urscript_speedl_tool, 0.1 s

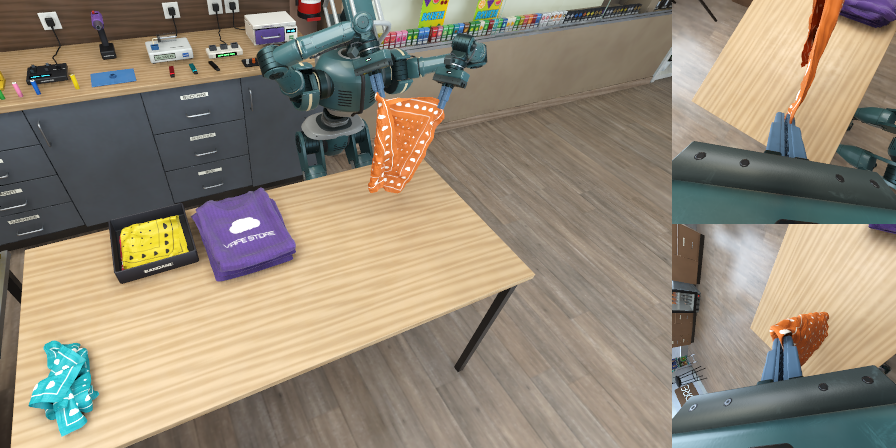R 173 617 1166, 32 80 -50, -82 50 27, 3. L 410 710 1292, -25 84 -49, -66 22 72, 2. Base. Camera 1102, 4 72 70, 100 -6 0

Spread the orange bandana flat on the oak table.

speedl(in_tool([-0.057, 0.111, -0.015, -0.20, -0.04, 0.41]), a=5) # right
rq_move(255) # right
speedl(in_tool([0.002, 0.074, -0.083, -0.11, -0.40, 0.24]), a=5) # left
rq_move(255) # left
set_base([0.000, 0.000, 0.00])
